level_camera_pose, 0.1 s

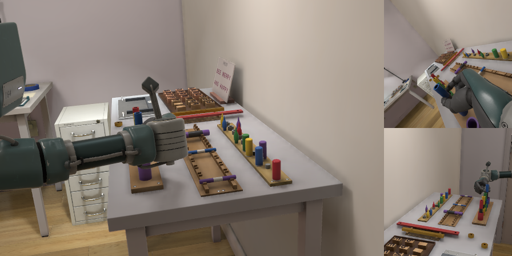R -136 265 868, -73 27 63, 66 1 76, 5, tips 15 33 125, 16 61 125, 6 45 62, -10 43 56, -22 42 51. Base. Camera 1177, -2 30 95, 100 7 0
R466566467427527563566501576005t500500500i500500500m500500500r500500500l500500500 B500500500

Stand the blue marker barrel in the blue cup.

R466568467427527563566501576000t501510497i501491497l501499500
